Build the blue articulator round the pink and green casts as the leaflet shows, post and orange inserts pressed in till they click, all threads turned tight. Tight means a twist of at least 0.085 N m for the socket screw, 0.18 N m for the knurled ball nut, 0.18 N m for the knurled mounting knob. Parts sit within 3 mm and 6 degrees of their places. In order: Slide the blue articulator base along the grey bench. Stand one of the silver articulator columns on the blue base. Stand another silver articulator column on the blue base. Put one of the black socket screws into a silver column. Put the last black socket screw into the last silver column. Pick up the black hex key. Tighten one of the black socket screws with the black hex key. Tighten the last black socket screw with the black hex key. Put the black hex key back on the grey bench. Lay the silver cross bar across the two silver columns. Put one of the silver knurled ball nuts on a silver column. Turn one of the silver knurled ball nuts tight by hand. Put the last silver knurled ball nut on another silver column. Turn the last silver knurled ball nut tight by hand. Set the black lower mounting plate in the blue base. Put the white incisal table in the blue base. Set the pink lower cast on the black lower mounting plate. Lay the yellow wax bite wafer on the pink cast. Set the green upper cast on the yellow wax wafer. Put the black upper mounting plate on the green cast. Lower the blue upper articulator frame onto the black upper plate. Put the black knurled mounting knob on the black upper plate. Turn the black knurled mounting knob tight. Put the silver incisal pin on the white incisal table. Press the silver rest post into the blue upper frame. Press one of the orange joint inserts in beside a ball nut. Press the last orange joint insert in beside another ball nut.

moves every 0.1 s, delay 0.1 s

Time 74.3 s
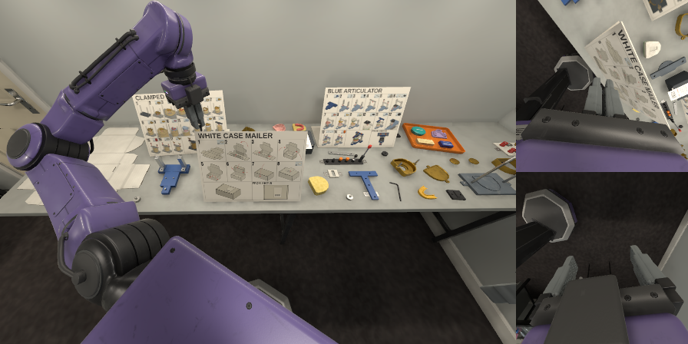C551 R630606260500600500596500527094e623569178 L455578357500600500569500573008e394561313 E529552

L493503492500497500500
L487507487500493500500
L481511484500490500500
L480512486500490500500
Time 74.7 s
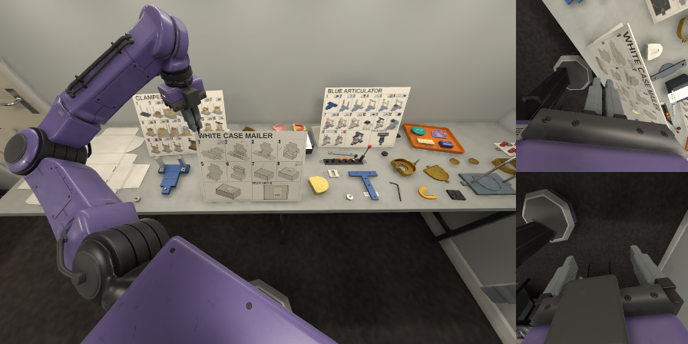C551 R630606260499600500596500527094e623569178 L452580354501600501564499577008e391564310 E529552

L480512488499490500500
L482512490499490500500
L482512490499489500500
Re500500501 L473518490500483500500e484516474
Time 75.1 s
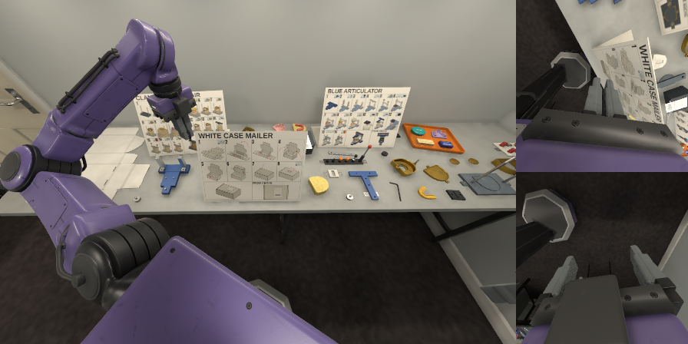C551 R630606260500600500596500527094e623569178 L446583351501600500556499583008e388569307 E529552

L460527489500474501500e479518461
L449535490500465501500e476516449
L444539493500460501500e480515448
L446540499500458500500e485515452
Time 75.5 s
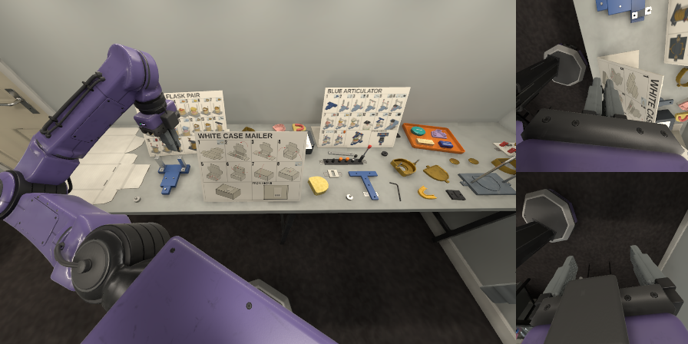C551 R630606260500600500596500527094e623569179 L431594347501600500522500598008e380576291 E529552

L449540505500457500500
L452540509500456500500
L453540512500456501500
L454539515500456501500
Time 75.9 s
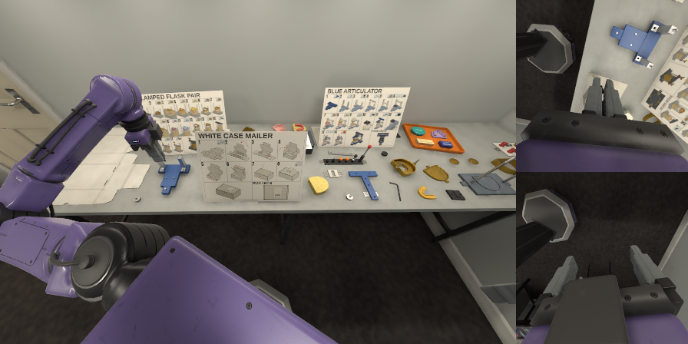C551 R630606260500600500596500527094e623569178 L414608349501600500472500596008e377581279 E529552

L456539518500456501500
L458540523500456500500
L459541527500457500500e502509504
L461542531501457500500
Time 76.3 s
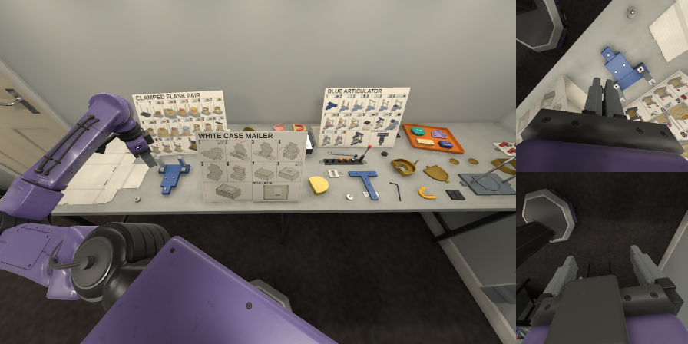C551 R630606260500600500596500527094e623569179 L401620355500600499433501574008e378583277 E529552

L463542535501458501500
L467544539501459501500
L471544544501462501500
L479546544501466500500
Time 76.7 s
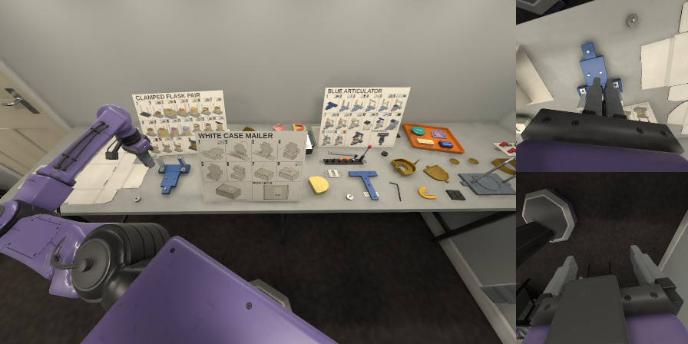C551 R630606260500600500596500527094e623569179 L387636368501600499404501528008e379583285 E529552

L486547541501471501500
L492542530502479501500
L496534518502487501500
L499522507
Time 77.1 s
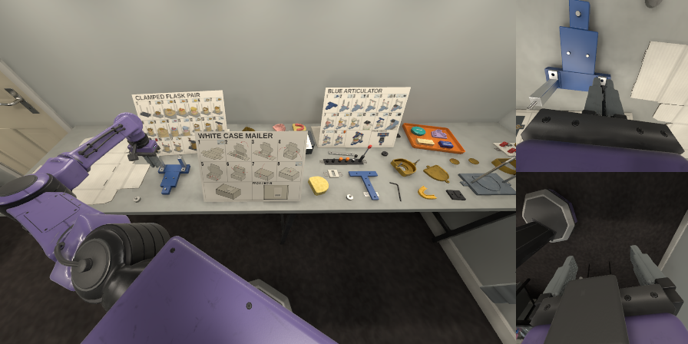C551 R630606260500600500596500527094e623569178 L383651379500600499400500500008e383579296 E529552

hold
L501503501
hold
hold
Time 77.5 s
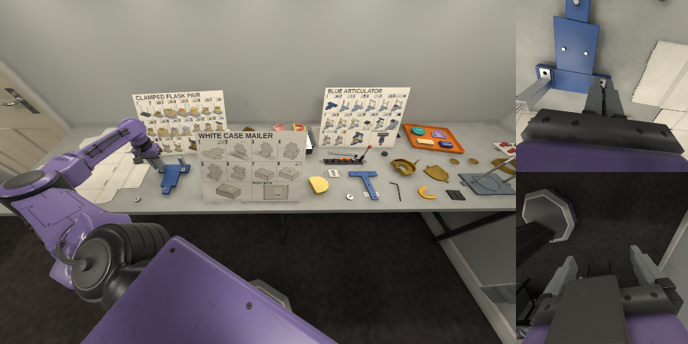C551 R630606260500600500596500527094e623569179 L383654380500600500400500498008e383579298 E529552

hold
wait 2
L502499500
hold
hold
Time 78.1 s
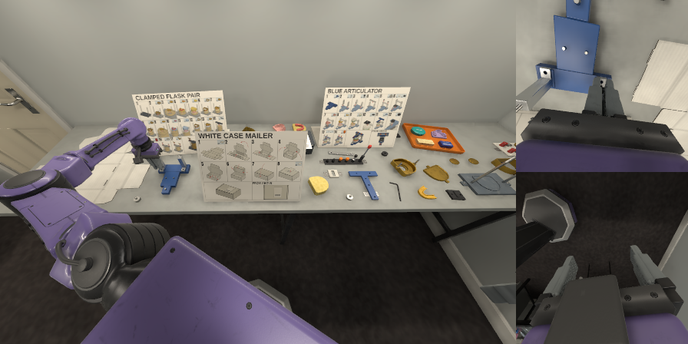C551 R630606260500600500596500527094e623569178 L383654380500600500400500498008e384579298 E529552

L500500500
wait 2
L500501500
L500503499
L499505498
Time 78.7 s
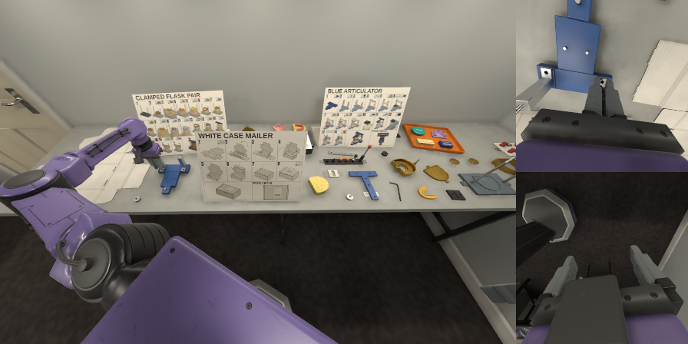C551 R630606260500600500596500527094e623569178 L383654380500600500400500499008e384579298 E529552

L499506497
L499506498
L499507499
L500507500
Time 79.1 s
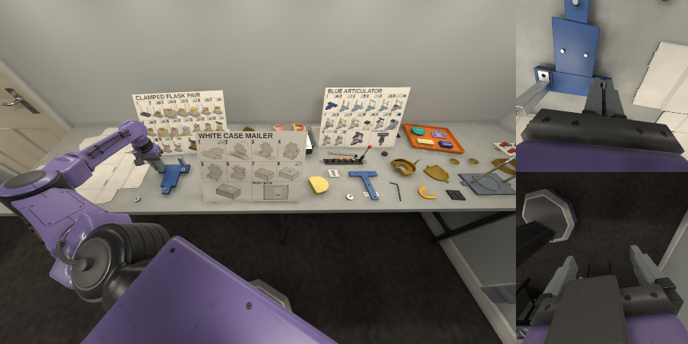C551 R630606260500600500596500527094e623569178 L383656379500600500400500499008e384579298 E529552

L500507500
L500507500
L500506500
L500503500
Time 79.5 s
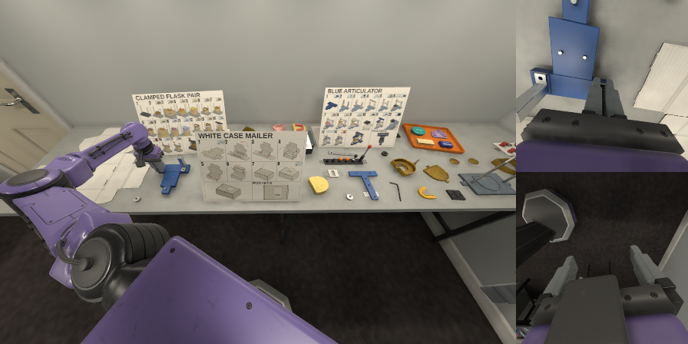C551 R630606260500600500596500527094e623569179 L383659379500600500400500499008e384579299 E529552

L500500500
hold
hold
hold
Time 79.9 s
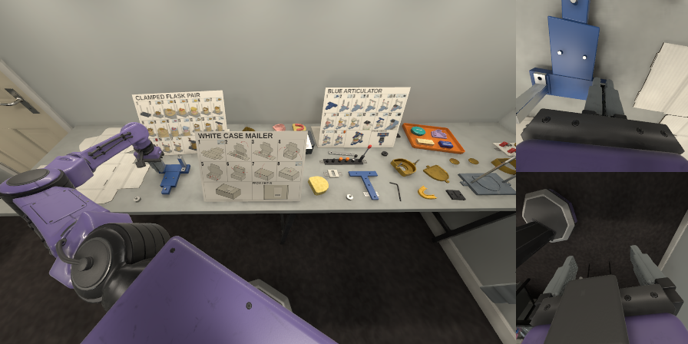C551 R630606260500600500596500527094e623569178 L383659379500600500400500499008e384579299 E529552

hold
hold
L500500500500500500510
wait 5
L500490499500501500500
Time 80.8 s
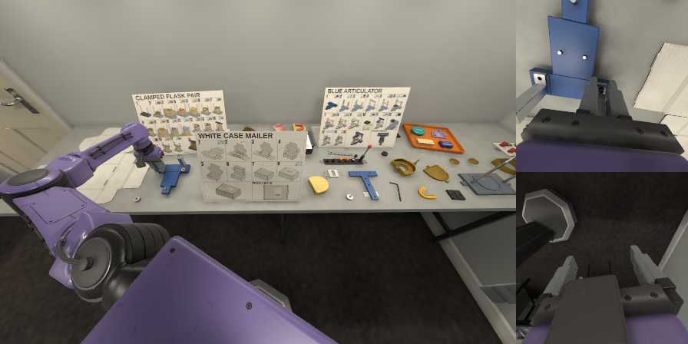C551 R630606260500600500596500527094e623569178 L383659379500600500400500499018e384579299 E529552

L501478496499503500500
L504464486500508500500
L508456474500512500500
L514452463500517500500
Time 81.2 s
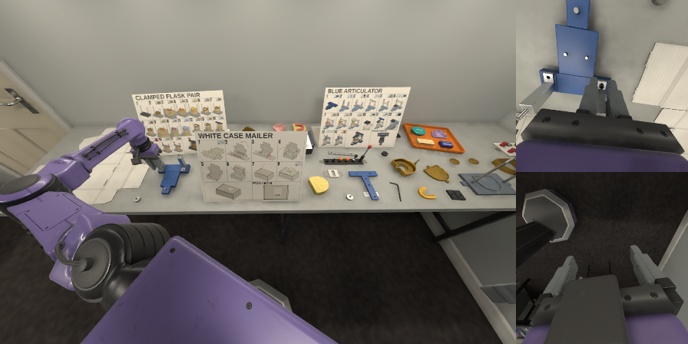C551 R630606260500600500596500527094e623569178 L384649375500600500400500506018e381581292 E529552

L519452459500520500500
L525455459499523500500
L529458463499523500500
L532461467498524500500
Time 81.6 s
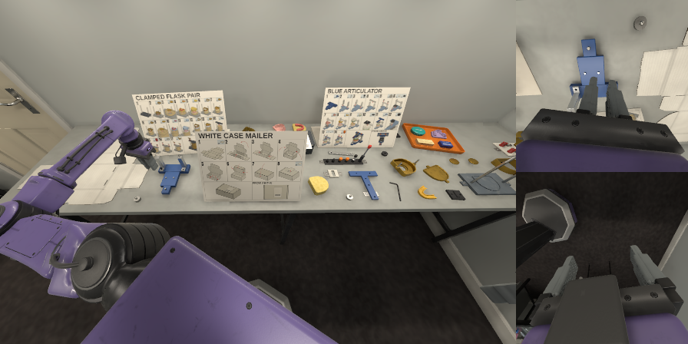C551 R630606260500600500596500527094e623569179 L392634362500600501405500530018e378584279 E529552

L534462471499524500500
L535464474498524500500
L536465478499524500500
L537466480498524500500
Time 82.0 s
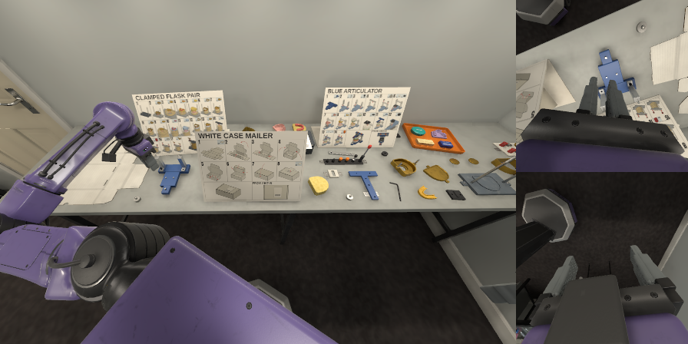C551 R630606260500600500596500527094e623569179 L402622354500600501414499552018e377583275 E529552

L538466483499524499500
L539466486499524499500
L541466489499524499500
L542466491499524500500
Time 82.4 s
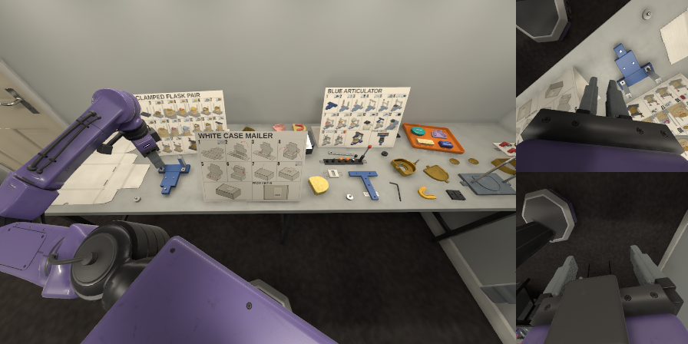C551 R630606260500600500596500527094e623569179 L416609348500600501434499575018e377579277 E529552

L544466494499524500500
L546466497499524500500
L548465500499524500500
L551463505499524499500
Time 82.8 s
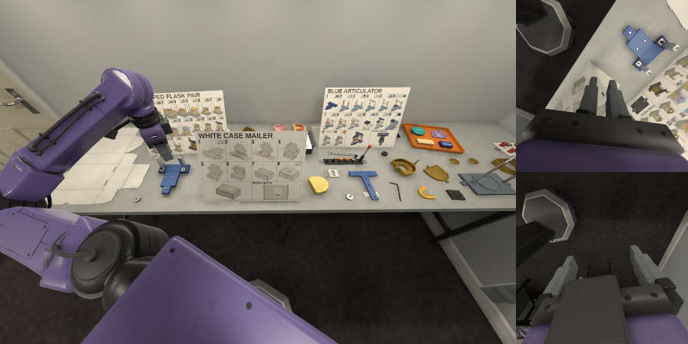C551 R630606260500600500596500527094e623569179 L431598347500600500458500591018e379573288 E529552

L552463511500523499500
L552465518500521499500
L549469523500518500500
L539476523500513500500
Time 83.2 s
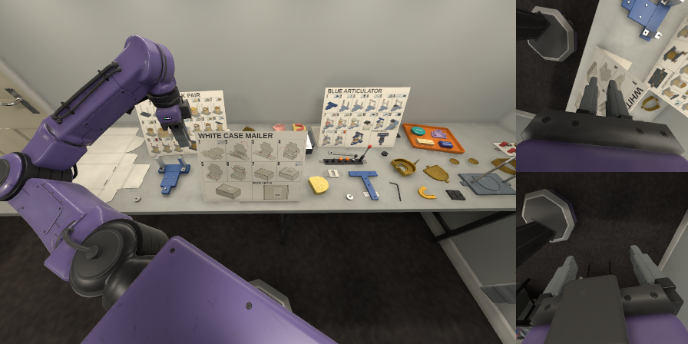C551 R630606260500600500596500527094e623569179 L448586352500600500482500598018e388568307 E529552

L528484521500509500500
L515492513
hold
hold
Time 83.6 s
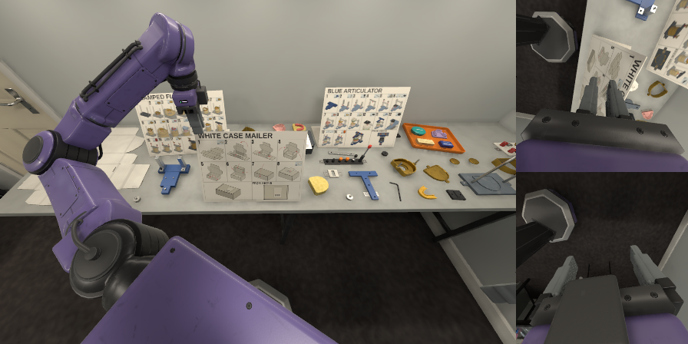C551 R630606260500600500596500527094e623569178 L455582357500600499490501599018e395566315 E529552

hold
hold
hold
hold
B503500497
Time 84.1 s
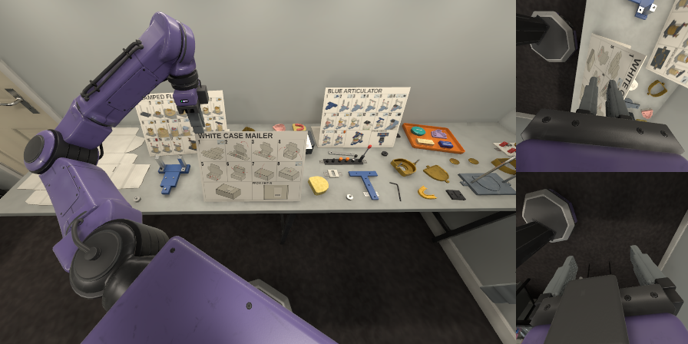C551 R630606260500600500596500527094e623569178 L455582357500600500490500599018e395566315 E529552

B511500489
B523500477
B536499467
R504503503 L505502505 B548499460
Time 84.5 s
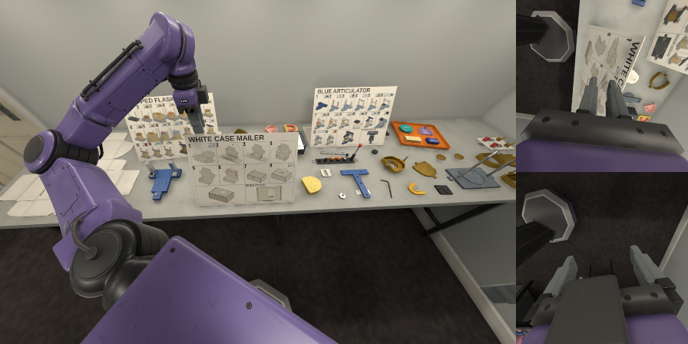C551 R630606261500600500596500527094e624569180 L456581358500600500490500599018e396566316 E529552

B557498450
R502501501 L503501503500501500500 B563498442
B568497435
B570497432
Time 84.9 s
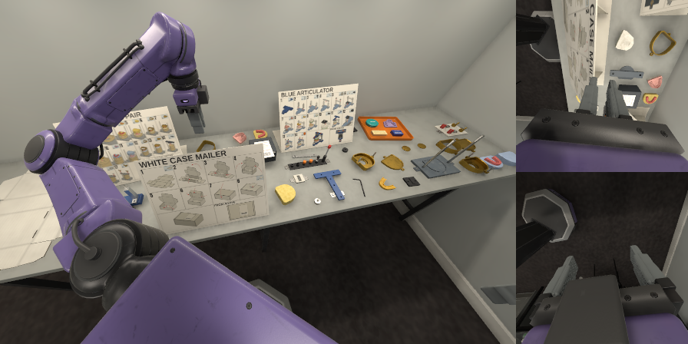C551 R630606260500600500596500527094e623569178 L456582357500600500490500600018e392566309 E529552

B569497430
B566497433
B561498437
B553498445
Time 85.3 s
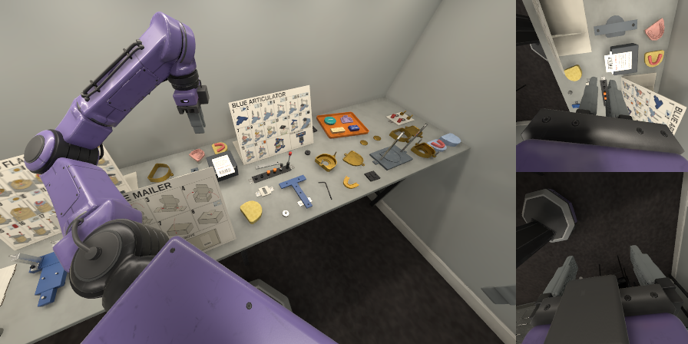C551 R630606260499600500596501527094e623569177 L455582357500600500491500600018e394566314 E529552

B543499455
B531500466
B518500480
R497498498 L496499497
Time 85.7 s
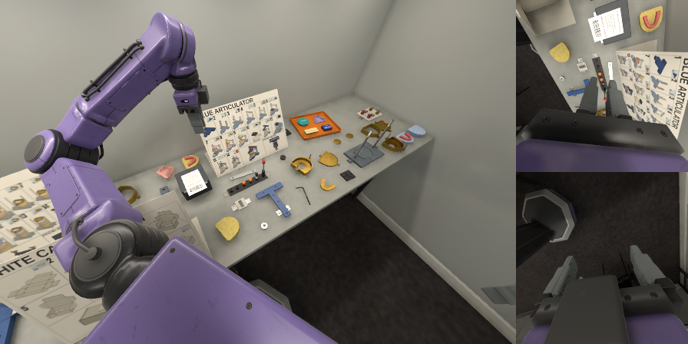C551 R630607260499600500596501527094e622569177 L455582357500600500491500600018e393566313 E529552

R497498498
R497498499
L499499499
hold
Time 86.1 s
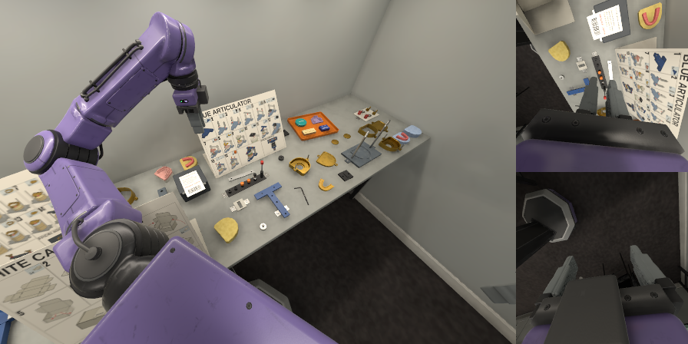C551 R630606260500600500596500527094e624569179 L455582358500600500491500600018e395566315 E529552

hold
L500500500
hold
hold
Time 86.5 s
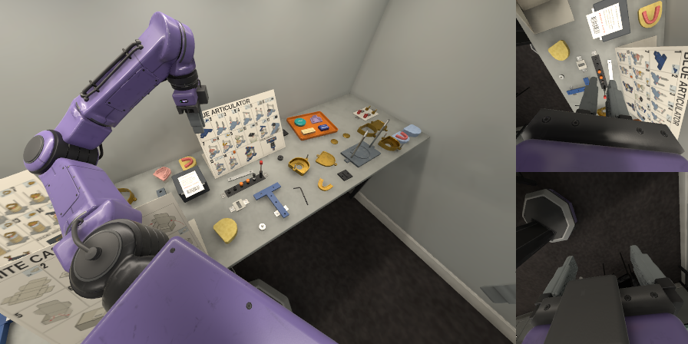C551 R630606260500600500596500527094e623569178 L455582357500600500491500600018e395566315 E529552

hold
hold
L503509500500498500500
L506519499500496500503
